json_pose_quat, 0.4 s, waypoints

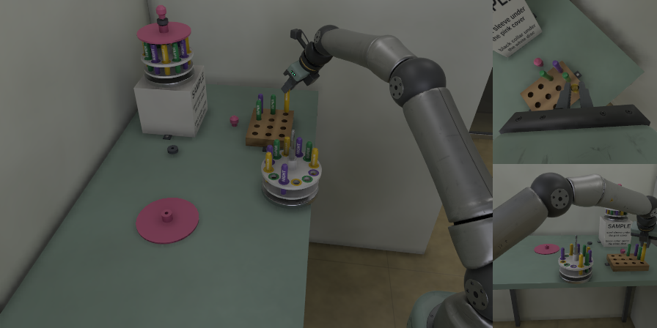R 445 -687 129, 46 -33 -82, -58 -81 0, 15. Base. Camera 378 486 767, 13 -77 -62, -99 -15 -2
{"arm": {"position": [0.445, -0.687, 0.129], "rotation": [0.092, 0.908, -0.292, 0.285], "gripper": 0.015}, "base": [0.000, 0.000, 0.000]}

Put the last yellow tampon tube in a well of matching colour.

{"arm": {"position": [0.413, -0.635, 0.204], "rotation": [0.094, 0.908, -0.294, 0.284], "gripper": 0.014}}
